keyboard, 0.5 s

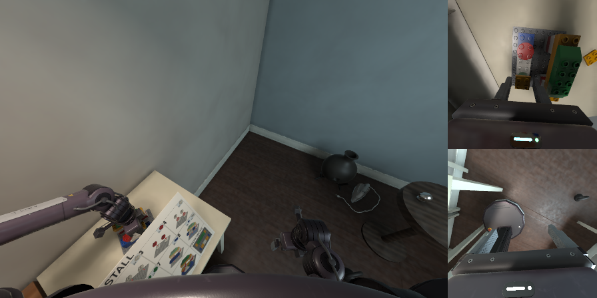R 249 688 115, 0 100 0, 100 0 2, 110. L -362 730 198, 0 100 0, -62 0 79, 45. Base. Camera 807, 0 75 67, 100 0 0

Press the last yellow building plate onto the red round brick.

L> a3 r40 w2 q9
